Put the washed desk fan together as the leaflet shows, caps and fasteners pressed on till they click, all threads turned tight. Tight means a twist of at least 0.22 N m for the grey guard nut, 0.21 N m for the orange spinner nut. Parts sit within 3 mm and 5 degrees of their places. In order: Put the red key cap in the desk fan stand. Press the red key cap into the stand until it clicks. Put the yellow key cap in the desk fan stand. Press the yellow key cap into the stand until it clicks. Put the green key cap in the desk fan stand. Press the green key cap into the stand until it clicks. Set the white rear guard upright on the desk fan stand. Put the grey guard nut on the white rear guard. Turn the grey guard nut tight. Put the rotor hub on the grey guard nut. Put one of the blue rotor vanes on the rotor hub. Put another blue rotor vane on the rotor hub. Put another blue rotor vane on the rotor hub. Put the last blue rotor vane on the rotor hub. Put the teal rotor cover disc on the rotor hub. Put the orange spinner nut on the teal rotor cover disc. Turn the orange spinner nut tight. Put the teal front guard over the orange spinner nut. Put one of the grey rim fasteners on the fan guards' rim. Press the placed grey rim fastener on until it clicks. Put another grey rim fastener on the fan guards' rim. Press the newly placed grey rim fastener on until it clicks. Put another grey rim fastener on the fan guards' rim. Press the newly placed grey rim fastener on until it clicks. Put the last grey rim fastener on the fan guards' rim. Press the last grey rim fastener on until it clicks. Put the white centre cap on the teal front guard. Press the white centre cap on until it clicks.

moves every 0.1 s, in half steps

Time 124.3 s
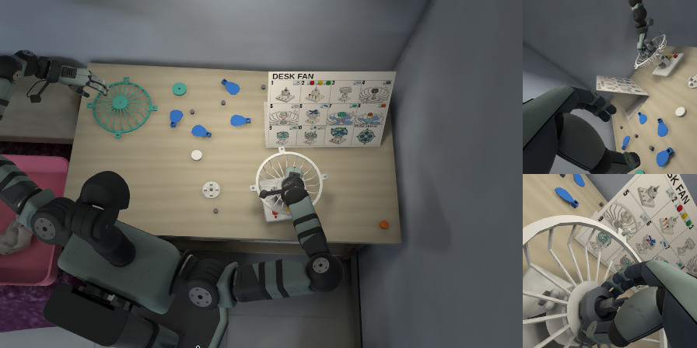C569 R545857384501600499527501596039t513512604i520564605m504564605r491536547e555778301 L396815436539592499408539501052t512493604i520428605m505428605r492466555e329790379

R501502498500596500500e459450604
R504502498498594499500
R504502498498596499500
R502502497499602497500e411464629
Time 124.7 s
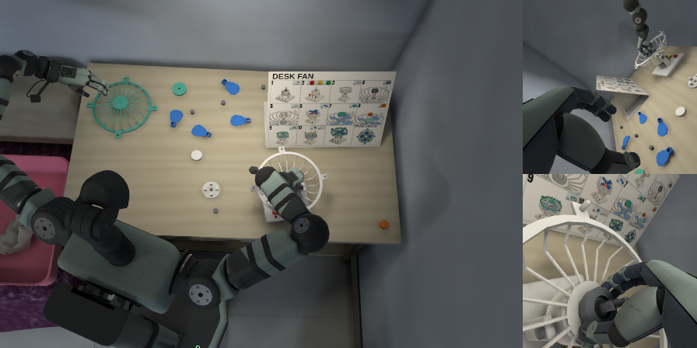C569 R545857384500600498576501565039t513512604i520564605m504564605r491536547e544768323 L396815436539592499408539501052t512493604i520428605m505428605r492466555e329790379

R502504497499606497500t500516497e389464622
R503502495499604497500t500510499i500496500m500496499e383470606
R505502496499588497500t500502500i500499500m500499500e405488578
R505502496498564499500t501499500i500501500m500501500e438504551
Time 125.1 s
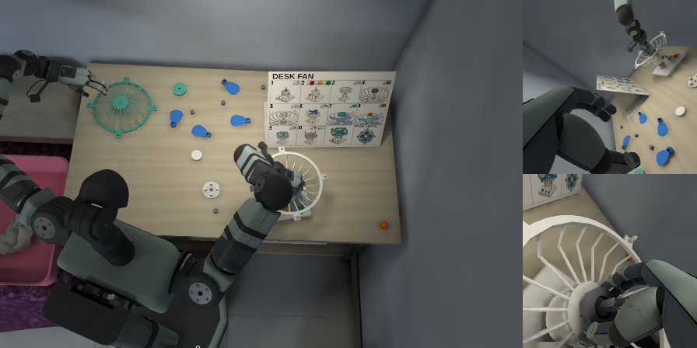C569 R545858384500600498600500490040t512512604i520564605m504565605r491536547e523762344 L395815437539592499408539501052t512493604i520428605m505428605r492466555e329790379

R503500495500532500500
R501500494500510500500t501500500i500501500m500501500
Rt501499500i500501500m500501500
Rt500497500i500504500m500504500
